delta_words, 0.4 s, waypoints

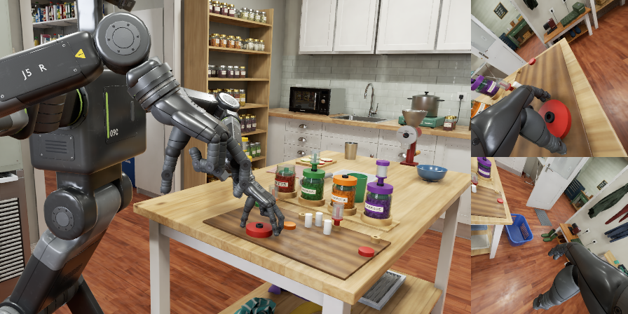R -44 165 544, 0 100 0, 100 0 0, 91, tips 15 -6 124, 24 100 125, 6 100 125, -10 41 66, -21 39 60. L 88 454 1090, 0 100 0, -91 0 42, 96, tips 15 9 124, 24 -103 125, 6 -103 125, -10 -40 66, -21 -39 59. Base. Camera 480, 1 21 98, 100 -3 0

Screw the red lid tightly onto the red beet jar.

R right 0 tipaway 0 open 1t500500500i500500500m500501500r500500500l500500500 L down 1 away 1 close 10t500494500i500505500m500505500r500500500l500500500 B500500500
